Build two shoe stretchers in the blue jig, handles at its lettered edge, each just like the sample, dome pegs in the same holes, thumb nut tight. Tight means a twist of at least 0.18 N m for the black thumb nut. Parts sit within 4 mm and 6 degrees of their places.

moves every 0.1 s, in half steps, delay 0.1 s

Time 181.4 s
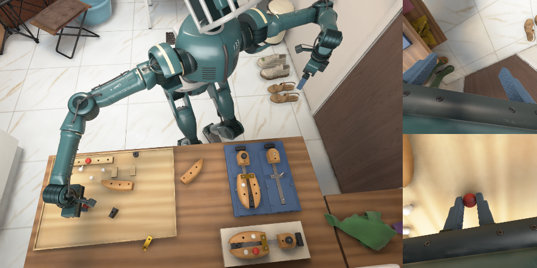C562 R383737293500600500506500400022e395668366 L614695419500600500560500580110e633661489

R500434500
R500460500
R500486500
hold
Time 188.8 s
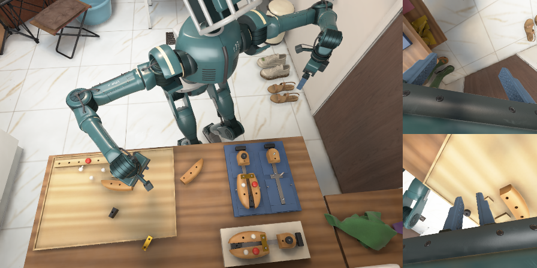C562 R436720323508596526440525424023e391669374 L614695419500600500560500580110e634663488

R368498513514562519500e480502545
R368498511514562519500e485498535
R368500511514562519500
R368500513514560521500e497484511
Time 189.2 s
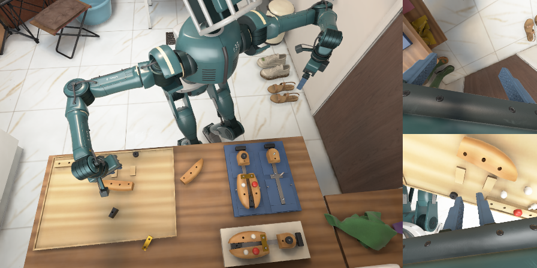C562 R408719326510594532410523462023e387669382 L614694419500600500560500580110e634663488

R368500513515560523500e501476502
R368500511515560525500
R376520510515554523500
R392550508512548521500
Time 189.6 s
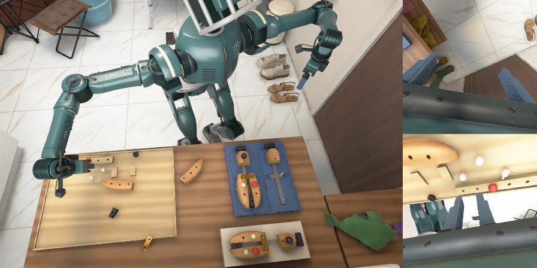C562 R381720328511592538401510506023e388666381 L614695419500600500560500580110e633663489

R421572506509534516500
R459576501505518509500
R487558499
R498528499
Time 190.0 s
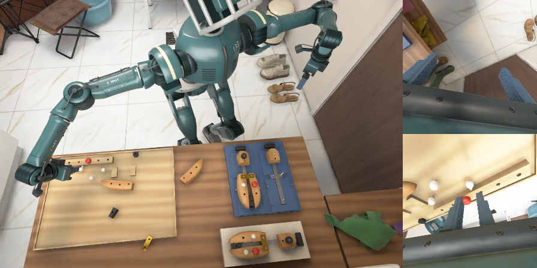C562 R367734330512590541404501528023e391668374 L614694419500600500560500580110e633663489

hold
hold
R504518505498500501500
R505536511
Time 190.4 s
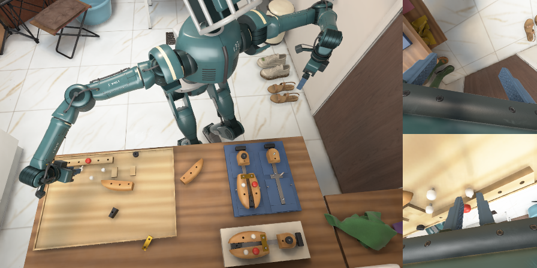C562 R367736330512591540404500527023e391668374 L614695419500600500560500580110e633662488

R504540515
R506532513
R503518510
R501508504498500501477
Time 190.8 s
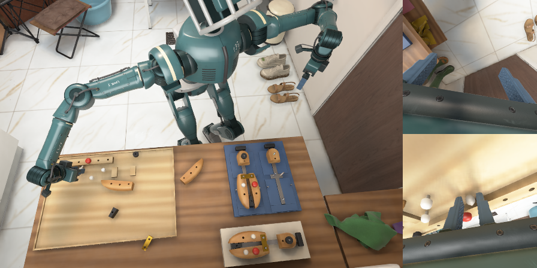C562 R368743332512591540404500527023e390668375 L614694419500600500560500580110e634662488

hold
hold
hold
R499498498
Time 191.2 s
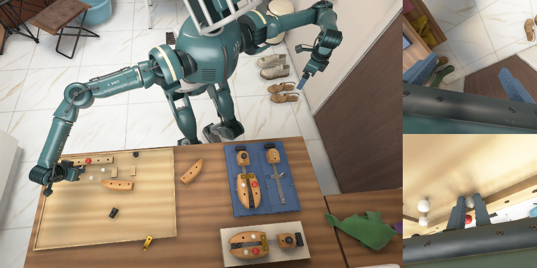C562 R368744333512591539404500527016e390667376 L614694419500600500560500580110e634662488

R499482490498500499500
R498464478493498496500
R503462466482492488500
R509470458470486484500
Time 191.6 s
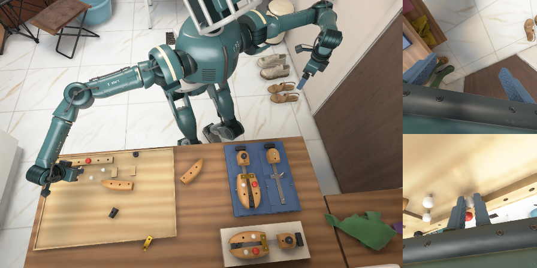C562 R368739329513592536404503526016e390667376 L614695419500600500560500580110e634662488

R512474455463484481500e490500530
R510474455462484484500e490502530
R511478457460484484500e489502526
R511484459460482484500e489506528
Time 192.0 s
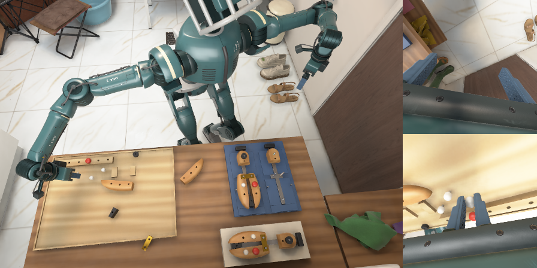C562 R370733320522597514403520512016e388667381 L614695419500600500560500580110e634663488

R510490464461482486500e491506527
R509494464459484487500e490510530
R507498467459484489500e492512529
R509498466457484489500
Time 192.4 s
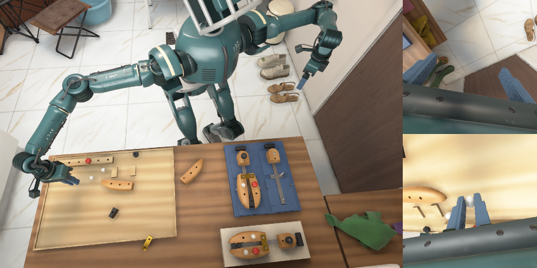C562 R372731313532594489405531492016e386669387 L614694419500600500560500580110e634663488

R510498468458486491500
R508496469459486493500
R506496469459486495500
R508496469457486496500
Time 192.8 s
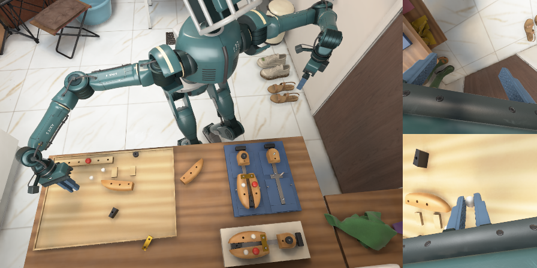C562 R374731306539585466409531472016e385673392 L614694419500600500560500580110e634663488

R510498468457486496500
R509502466457488496500
R508510462458490498500
R509518460456490500500
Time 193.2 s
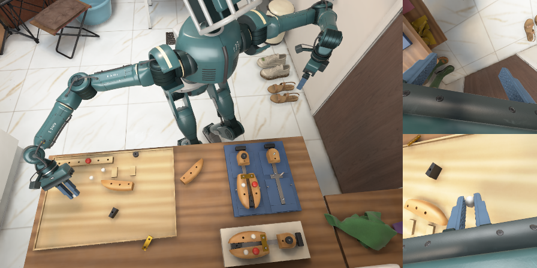C562 R376731299546570446413523455016e385680395 L614694419500600500560500580110e634663488

R511524459454490501500e513562494
R509526460456492500500e519570486
R509522464463494500500
R508516471470496502500
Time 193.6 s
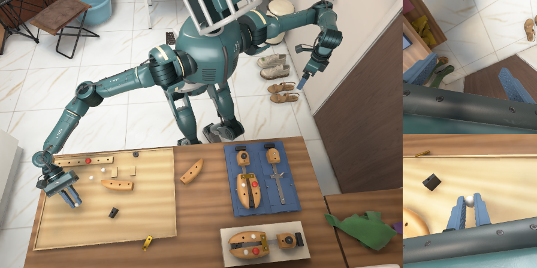C562 R378735290551550430417507445016e389693392 L614694419500600500560500580110e634663488

R505510482482498503500
hold
hold
R499500502500500500500
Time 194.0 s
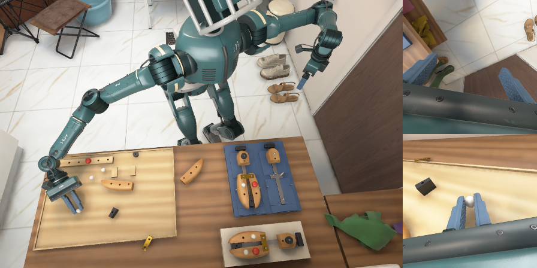C562 R379737287551543425417500444016e390696391 L614694419500600500560500580110e634663488

hold
R500500500
hold
R500508500
R500514500
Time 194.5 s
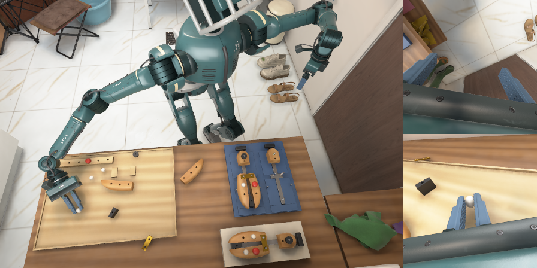C562 R379737287551542425417500444016e390697391 L614695419500600500560500580110e634663488

R500516500
R500512500
hold
R500502500500500500515
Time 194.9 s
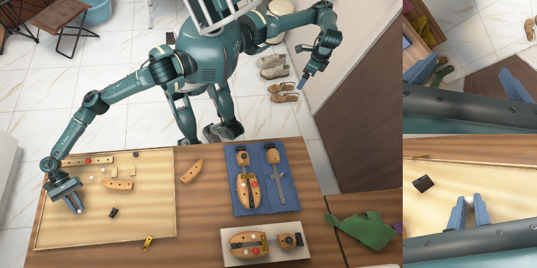C562 R379740287551542425417500444016e391698390 L614694419500600500560500580110e634663488

R500502500500500500513
hold
hold
R500498500501500502500
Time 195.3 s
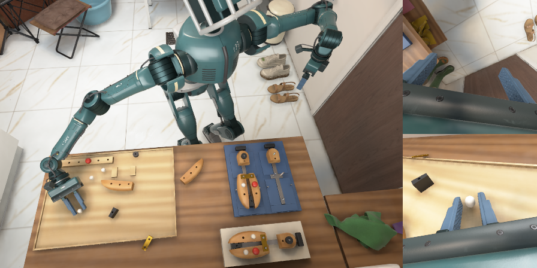C562 R379740287551542425417500444029e391698390 L614694419500600500560500580110e634663488

R499498502506496513500
R497496503511492524500
R497492505515488531500
R497492505518486534500
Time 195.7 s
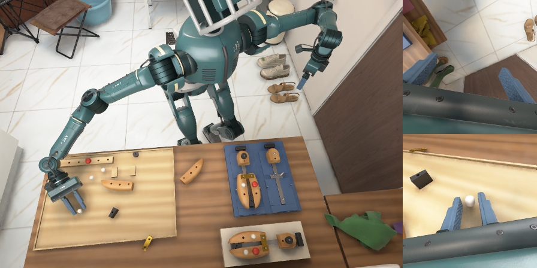C562 R379740288548552429420493440029e389692390 L614694419500600500560500580110e634663488

R495492505521486538500
R496492507521484538500
R496492507521482536500
R495492505522480533500
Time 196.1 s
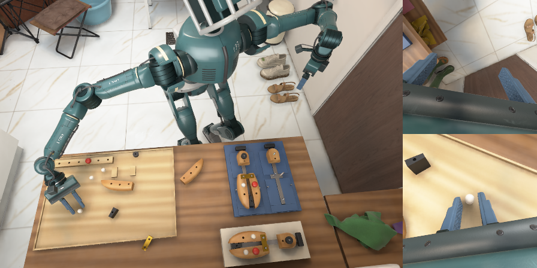C562 R378738289539573443430483430029e387681387 L614695419500600500560500580110e634663488

R499492502524480533500
R502494499523480531500
R503496497523478531500
R503494495525478530500
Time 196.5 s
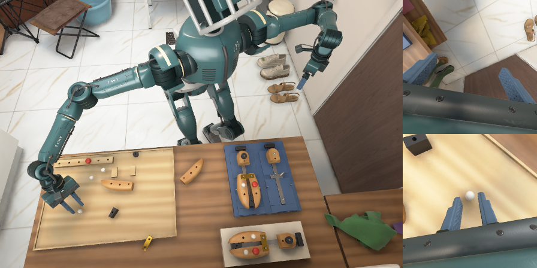C562 R378737290527588461446480418029e389675380 L614695419500600500560500580110e634663488

R503494495527476528500
R503494495526476526500
R503494495526476526500
R503492495528476525500
